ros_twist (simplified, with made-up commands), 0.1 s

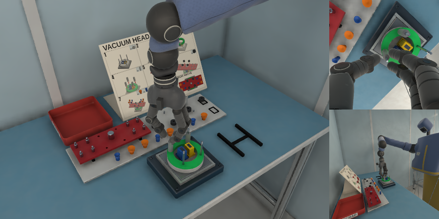R 675 -46 139, -8 -3 -100, -77 -64 8, 14, tips 0 -19 177, 15 18 178, -15 18 178. Base. Camera 101 261 755, 70 -35 -63, -45 -89 0

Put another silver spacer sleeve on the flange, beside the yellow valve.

twist: {linear: {x: 0.152, y: -0.096, z: 0.049}, angular: {x: -0.02, y: -0.05, z: -0.27}}
gripper: {position: 0.014}
thumb: {thumb_x: 0.000, thumb_y: 0.000, thumb_z: 0.000}
index: {index_x: 0.000, index_y: 0.000, index_z: 0.000}
middle: {middle_x: 0.000, middle_y: 0.000, middle_z: 0.000}
cmd_vel: {linear: {x: 0.000, y: 0.000}, angular: {z: 0.00}}
